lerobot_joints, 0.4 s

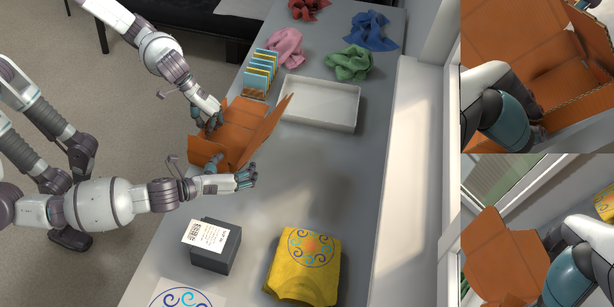R joints 51 30 -32 88 84 -27 31, 821 -63 844, 10 95 -30, 99 -11 0, 85, tips 22 5 153, 30 110 154, 6 112 155. L joints 48 31 -39 116 13 -84 46, 664 109 775, 1 -1 -100, -100 1 -1, 0, tips 21 -45 152, 31 -61 154, 6 -65 153. Torso joints 448. Base. Camera 1067 -850 1830, -21 63 -75, 95 32 0
{"right_j1.pos": 51.2, "right_j2.pos": 30.5, "right_j3.pos": -31.5, "right_j4.pos": 87.6, "right_j5.pos": 84.4, "right_j6.pos": -27.4, "right_j7.pos": 31.4, "right_grip.pos": 72, "right_thumb_x.pos": 21.7, "right_thumb_y.pos": 5.5, "right_thumb_z.pos": 152.9, "right_index_x.pos": 29.9, "right_index_y.pos": 110.4, "right_index_z.pos": 154.4, "right_middle_x.pos": 5.9, "right_middle_y.pos": 112.2, "right_middle_z.pos": 154.6, "left_j1.pos": 48.3, "left_j2.pos": 31.0, "left_j3.pos": -39.1, "left_j4.pos": 116.3, "left_j5.pos": 12.9, "left_j6.pos": -83.9, "left_j7.pos": 45.5, "left_grip.pos": 0, "left_thumb_x.pos": 21.0, "left_thumb_y.pos": -45.1, "left_thumb_z.pos": 151.9, "left_index_x.pos": 30.9, "left_index_y.pos": -61.4, "left_index_z.pos": 154.1, "left_middle_x.pos": 6.5, "left_middle_y.pos": -65.1, "left_middle_z.pos": 153.2, "t1.pos": 447.8, "forward.pos": 0.0, "left.pos": 0.0, "turn_left.pos": 0.0}

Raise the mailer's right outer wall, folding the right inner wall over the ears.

{"right_j1.pos": 50.8, "right_j2.pos": 31.3, "right_j3.pos": -32.6, "right_j4.pos": 89.1, "right_j5.pos": 82.7, "right_j6.pos": -25.9, "right_j7.pos": 34.3, "right_grip.pos": 44, "right_thumb_x.pos": 21.5, "right_thumb_y.pos": 22.7, "right_thumb_z.pos": 153.0, "right_index_x.pos": 29.8, "right_index_y.pos": 92.5, "right_index_z.pos": 154.4, "right_middle_x.pos": 5.9, "right_middle_y.pos": 94.3, "right_middle_z.pos": 154.6, "left_j1.pos": 48.2, "left_j2.pos": 30.9, "left_j3.pos": -39.3, "left_j4.pos": 115.8, "left_j5.pos": 12.8, "left_j6.pos": -83.4, "left_j7.pos": 45.5, "left_grip.pos": 0, "left_thumb_x.pos": 25.4, "left_thumb_y.pos": -64.0, "left_thumb_z.pos": 145.2, "left_index_x.pos": 28.9, "left_index_y.pos": -46.4, "left_index_z.pos": 147.1, "left_middle_x.pos": 6.6, "left_middle_y.pos": -61.1, "left_middle_z.pos": 151.4, "t1.pos": 447.5, "forward.pos": 0.0, "left.pos": 0.0, "turn_left.pos": 0.0}
